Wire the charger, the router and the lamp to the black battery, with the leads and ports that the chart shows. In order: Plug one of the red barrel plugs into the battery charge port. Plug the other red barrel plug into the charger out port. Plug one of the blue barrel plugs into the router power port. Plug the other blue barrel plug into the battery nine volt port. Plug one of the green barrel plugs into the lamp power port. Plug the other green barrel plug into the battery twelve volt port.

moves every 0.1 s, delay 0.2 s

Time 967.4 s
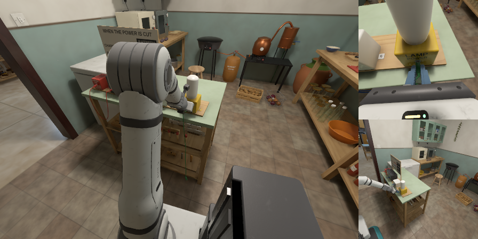C539 R508623422525571566593500464012e482522312 E425540

hold
hold
hold
hold
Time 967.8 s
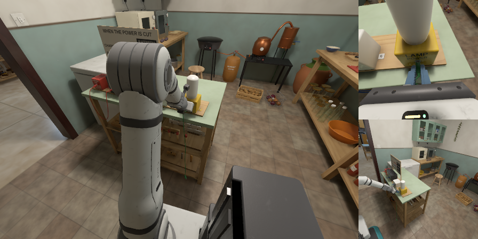C539 R508623422525571566593500464012e482522312 E425540

hold
hold
hold
hold
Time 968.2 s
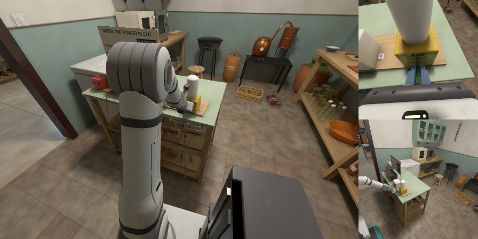C539 R508623422525571566593500464012e482522312 E425540

hold
hold
hold
hold
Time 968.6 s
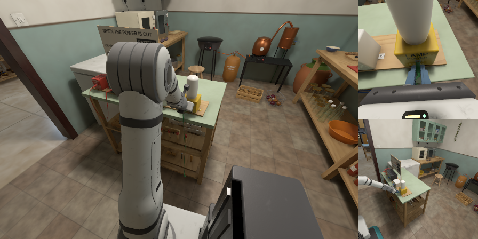C539 R508623422525571566593500464012e482522312 E425540

hold
hold
hold
hold
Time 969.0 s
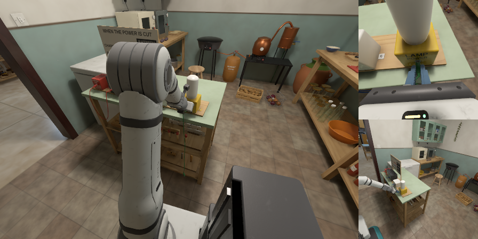C539 R507623422525571566593500464012e482522312 E425540

hold
hold
hold
hold
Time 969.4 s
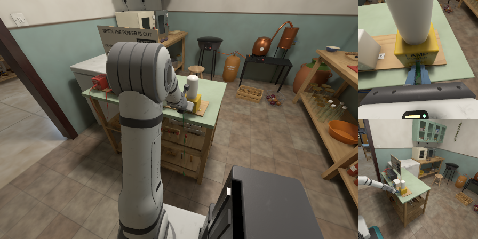C539 R507623422525571566593500464012e482522312 E425540

hold
hold
hold
hold
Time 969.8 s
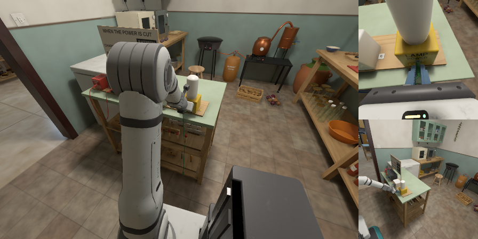C539 R507623422525571566593500464012e482522312 E425540

hold
hold
hold
hold
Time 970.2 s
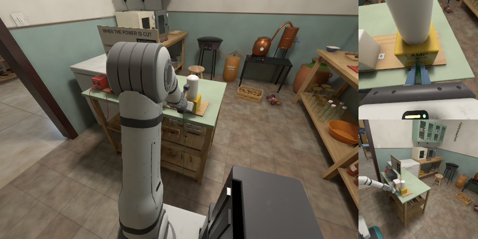C539 R507623422525571566593500464012e482522312 E425540

hold
hold
hold
hold
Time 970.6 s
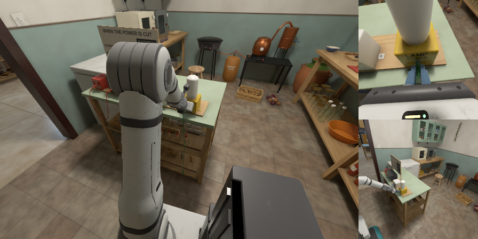C539 R507623422525571566593500464012e482522312 E425540

hold
hold
hold
hold
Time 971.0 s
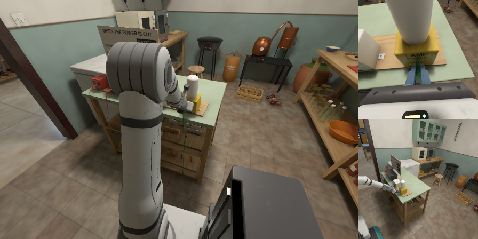C539 R507623422525571566593500464012e482522312 E425540

hold
hold
hold
hold
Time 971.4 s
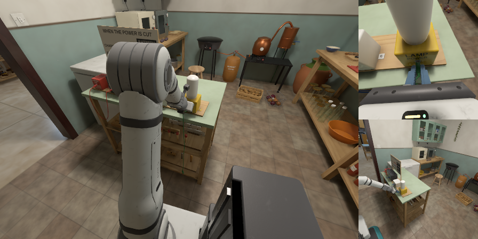C539 R507623422525571566593500464012e482522312 E425540

hold
hold
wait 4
R500498498499500500500
R500498498497500501500
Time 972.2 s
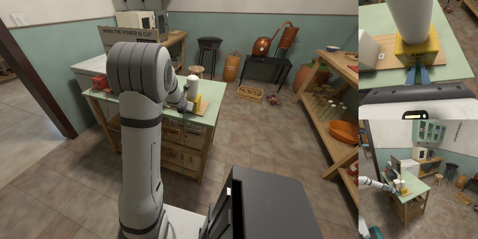C539 R507623422525571566593500464012e482522312 E425540

R500498498496500501500
R500499498496500502500
R500500499496500502500
R500500499496500502500
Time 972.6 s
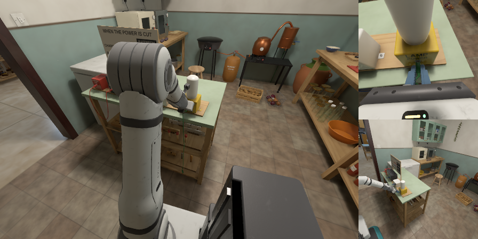C539 R507622422524574563593500464012e482522312 E425540

R500500499495501501500
R500501499495501502500
R500501499495500502500
R500501500495500502500
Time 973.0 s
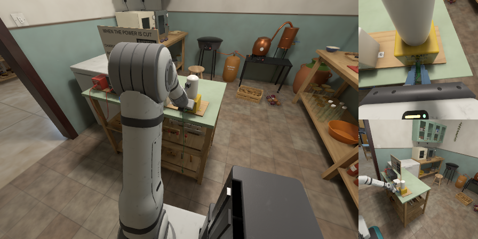C539 R507622422523578558593500463012e482522313 E425540

R500501500
hold
hold
hold
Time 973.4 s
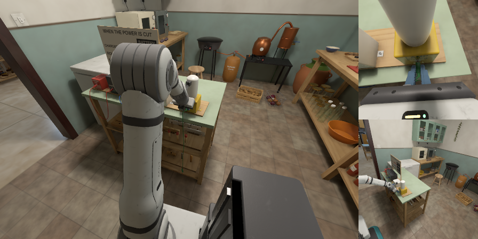C539 R507622422521581554593500463012e483522314 E425540

R501501503
R502501506
R504501509
R505501511
R504501510
